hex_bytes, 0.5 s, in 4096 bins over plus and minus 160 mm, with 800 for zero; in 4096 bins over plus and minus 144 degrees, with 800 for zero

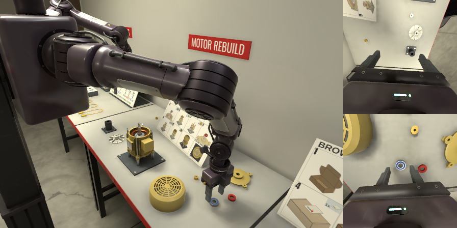R 170 587 551, 0 100 0, 83 0 56, 54. L -241 373 1073, 0 100 -1, -78 0 -62, 110. Base. Camera 635, 1 43 90, 100 -2 0

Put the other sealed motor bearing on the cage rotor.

7F97FF8258008008008247527D38FA800800800000800800800
